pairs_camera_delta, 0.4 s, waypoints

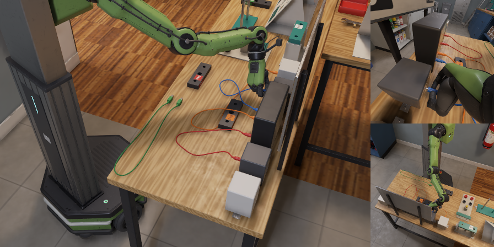R 308 -116 1531, 42 63 65, -41 77 -48, 0, tips 17 36 106, 19 56 108, 7 45 63, -10 43 56. Base. Camera 1042, 0 -71 -71

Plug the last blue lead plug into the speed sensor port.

position x=+11 y=+4 z=-4 rotation rx=+0.8 ry=+0.3 rz=-0.2 grip=+1 thumb thumb_x=+4 thumb_y=+18 thumb_z=-11 index index_x=+4 index_y=-18 index_z=-13 middle middle_x=+0 middle_y=+0 middle_z=+0 ring ring_x=+0 ring_y=+0 ring_z=+0 | base forward=+0 left=+0 turn_left=+0.0
